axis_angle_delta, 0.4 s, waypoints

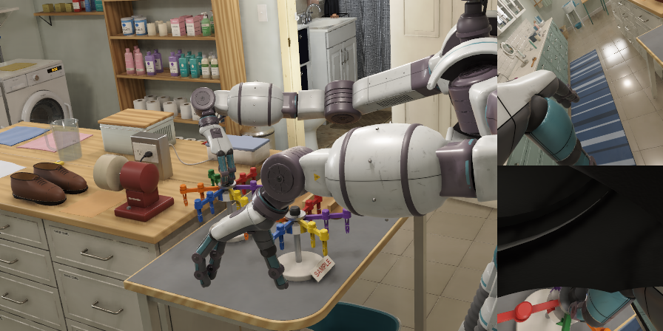R 790 -198 199, 0 1 -100, -56 83 1, 26, tips 21 33 153, 33 79 154, 9 79 154. L 423 600 336, 0 0 -100, -100 0 0, 119, tips 21 14 152, 30 -130 154, 6 -130 154. Base. Camera 2 1582 952, 35 -87 -35, -94 -33 -9

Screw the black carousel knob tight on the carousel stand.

right position: 0.0 0.1 0.0; gripper: 2.2; thumb: 0.1 0.2 0.0; index: 0.0 -0.1 0.0; middle: 0.0 -0.4 -0.1
left position: 0.0 0.0 0.0
base: 0.0 0.0 0.0
